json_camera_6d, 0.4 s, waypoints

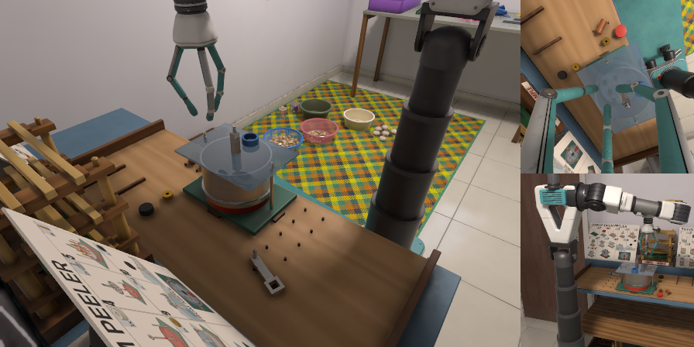R -121 -139 722, 3 80 60, 99 4 -11, 37, tips 0 -26 199, 21 12 199, -22 13 199. Base. Camera 567, -2 -80 -60
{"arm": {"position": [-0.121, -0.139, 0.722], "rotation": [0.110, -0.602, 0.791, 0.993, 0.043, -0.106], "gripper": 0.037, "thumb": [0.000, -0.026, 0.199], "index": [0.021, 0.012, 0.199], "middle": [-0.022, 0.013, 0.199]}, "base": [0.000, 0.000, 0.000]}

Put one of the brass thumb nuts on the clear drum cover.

{"arm": {"position": [-0.231, -0.108, 0.715], "rotation": [0.075, -0.600, 0.796, 0.997, 0.030, -0.072], "gripper": 0.040, "thumb": [0.000, -0.027, 0.199], "index": [0.023, 0.013, 0.200], "middle": [-0.023, 0.014, 0.200]}, "base": [0.000, 0.000, 0.000]}
